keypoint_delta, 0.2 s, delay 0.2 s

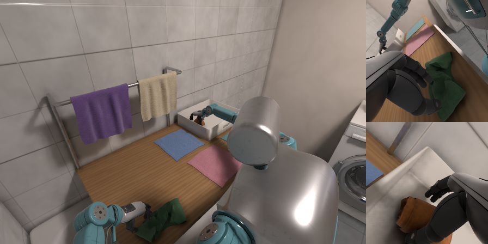R 87 727 1199, -14 98 16, -63 -21 74, 79, tips 16 0 124, 21 93 125, 4 94 125. L -161 664 382, 9 99 10, -66 14 -74, 37, tips 15 -21 125, 21 -73 126, 4 -72 125. Base. Camera 762, -1 51 86, 100 1 0

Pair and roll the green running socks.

R500462503508500490502504498t500500500i500501500m500500500 L500500500503499504497501497t500500500i500500500
